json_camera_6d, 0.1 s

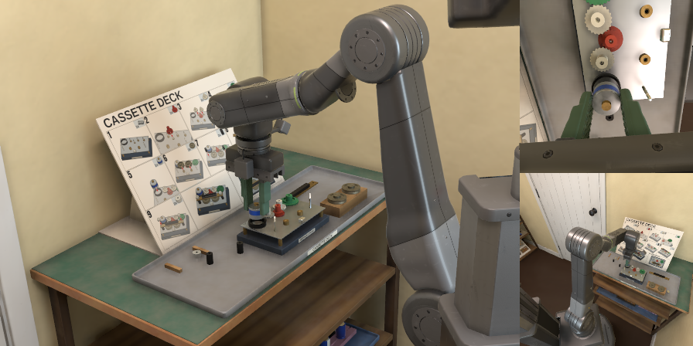R -7 66 1467, 4 92 40, 80 21 -56, 29. Base. Camera 1531, -4 -92 -40
{"arm": {"position": [-0.007, 0.066, 1.467], "rotation": [0.596, -0.341, 0.728, 0.802, 0.211, -0.558], "gripper": 0.029}, "base": [0.000, 0.000, 0.000]}

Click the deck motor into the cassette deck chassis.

{"arm": {"position": [-0.006, 0.073, 1.471], "rotation": [0.596, -0.338, 0.729, 0.803, 0.213, -0.557], "gripper": 0.020}, "base": [0.000, 0.000, 0.000]}
